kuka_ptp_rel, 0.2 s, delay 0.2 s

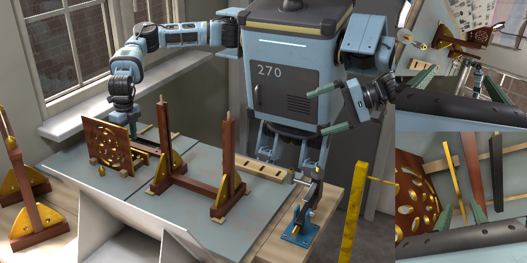R joints 106 58 -108 86 -87 75 118, 499 -408 102, 0 0 -100, -100 1 0, 43. L joints 57 87 -41 129 -49 37 -135, 393 233 313, 38 -83 -40, 16 -37 92, 110. Torso joints 501. Base. Camera 1386 526 824, -71 -50 -49, -56 83 -5

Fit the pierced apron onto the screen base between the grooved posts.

R: PTP_REL {A1 -0.12, A2 -0.08, A3 0.03, A4 -0.26, A5 0.02, A6 -0.07, A7 -0.17}
